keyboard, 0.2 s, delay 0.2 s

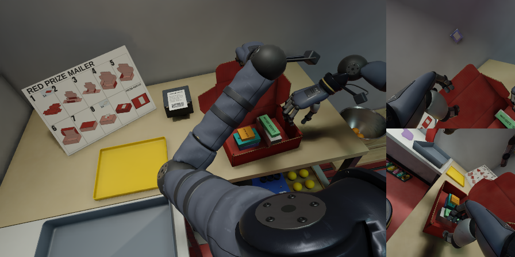R 278 634 550, -10 100 -1, -99 -10 -8, 28, tips 16 27 124, 21 68 125, 4 71 125, -13 71 121, -27 73 109. L 123 432 588, -3 92 38, 1 38 -92, 38, tips 15 -20 124, 23 -74 125, 6 -74 125, -10 -40 66, -22 -39 60. Base. Camera 739, -10 75 66, 99 13 0

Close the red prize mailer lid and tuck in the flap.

R> z4 L> a1 r7 w33 q1 x1
